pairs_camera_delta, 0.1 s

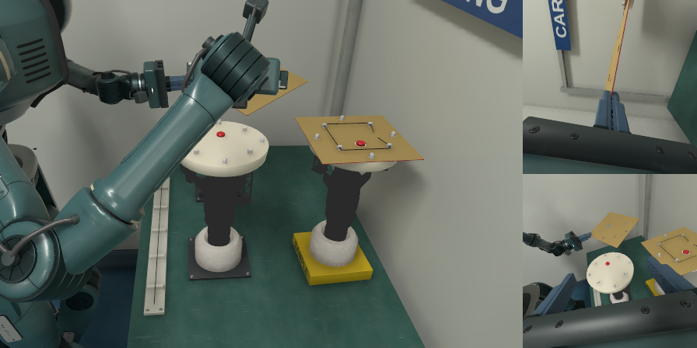R -36 -149 711, -4 -15 99, 100 6 5, 110. L -168 -234 1155, 98 -11 15, -2 73 68, 1. Base. Camera 1505, 7 -84 -54

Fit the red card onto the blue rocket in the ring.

R: position x=-1 y=+0 z=-1 | L: position x=-4 y=+12 z=-30 rotation rx=-7.3 ry=+8.1 rz=+2.8 grip=-1 | base forward=+0 left=+0 turn_left=+0.0
